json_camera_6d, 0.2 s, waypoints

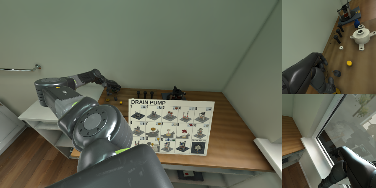R 499 192 50, 0 76 65, 91 -28 32, 96, tips 15 -12 123, 21 106 124, 4 106 125, -13 107 122, -28 104 102. L -209 -5 874, 0 76 65, -76 42 -49, 26, tips 16 -18 107, 16 -76 108, 6 -43 74, -10 -40 66, -21 -39 60. Base. Head 65 41. Camera 1486, 0 -76 -65
{"right": {"position": [0.499, 0.192, 0.050], "rotation": [-0.421, -0.593, 0.687, 0.907, -0.276, 0.318], "gripper": 0.096, "thumb": [0.015, -0.012, 0.123], "index": [0.021, 0.106, 0.124], "middle": [0.004, 0.106, 0.125], "ring": [-0.013, 0.107, 0.122], "little": [-0.028, 0.104, 0.102]}, "left": {"position": [-0.209, -0.005, 0.874], "rotation": [0.645, 0.499, -0.578, -0.764, 0.420, -0.490], "gripper": 0.026, "thumb": [0.016, -0.018, 0.107], "index": [0.016, -0.076, 0.108], "middle": [0.006, -0.043, 0.074], "ring": [-0.010, -0.040, 0.066], "little": [-0.021, -0.039, 0.060]}, "base": [0.000, 0.000, 0.000], "head": [1.136, 0.712]}

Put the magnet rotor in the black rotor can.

{"right": {"position": [0.498, 0.192, 0.049], "rotation": [-0.421, -0.593, 0.687, 0.907, -0.276, 0.318], "gripper": 0.096, "thumb": [0.015, -0.012, 0.123], "index": [0.021, 0.106, 0.124], "middle": [0.004, 0.106, 0.125], "ring": [-0.013, 0.107, 0.122], "little": [-0.028, 0.104, 0.102]}, "left": {"position": [-0.209, -0.005, 0.874], "rotation": [0.646, 0.500, -0.577, -0.763, 0.420, -0.491], "gripper": 0.026, "thumb": [0.015, -0.018, 0.107], "index": [0.016, -0.075, 0.108], "middle": [0.006, -0.043, 0.074], "ring": [-0.010, -0.041, 0.065], "little": [-0.021, -0.039, 0.060]}, "base": [0.000, 0.000, 0.000], "head": [1.136, 0.712]}
